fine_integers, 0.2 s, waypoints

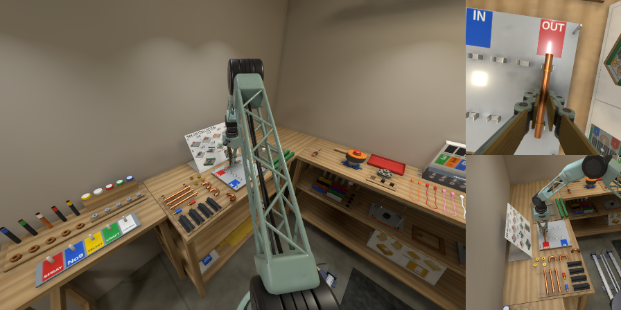R 755 -558 52, 0 0 -100, 100 -2 0, 14. Base. Camera 42 147 759, 60 -60 -53, -71 -71 0
75451,-55798,5170,-22413,-21979,-15,1395,0,0,0

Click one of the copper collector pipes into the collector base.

75443,-55788,5279,-22431,-21971,-27,2642,1,-3,0
